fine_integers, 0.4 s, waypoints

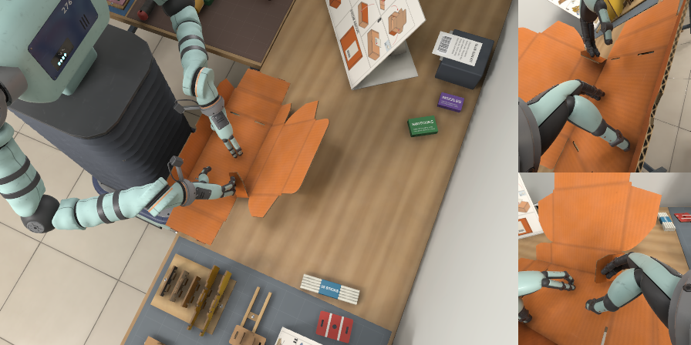R 442 -74 64, -17 73 -67, 97 0 -24, 53, tips 12 6 104, 18 71 105, 3 73 105. L 397 35 14, 1 0 -100, -87 50 -1, 81, tips 13 11 103, 18 -88 105, 3 -90 105. Base. Camera 808 -355 1212, -23 27 -94, 90 43 -9
44186,-7395,6380,-17470,-15793,-5117,5322,1243,587,10419,1762,7087,10500,327,7251,10504,39689,3493,1424,-15736,27146,-57,8060,1264,1073,10317,1755,-8807,10459,337,-8988,10517,0,0,0

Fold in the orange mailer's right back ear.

45837,-4860,4091,-18187,-18030,-5833,5437,1224,507,10429,1774,7087,10503,330,7207,10506,39602,3485,871,-15750,27298,208,8060,1245,1085,10331,1784,-8904,10426,477,-8547,10649,11,68,-1
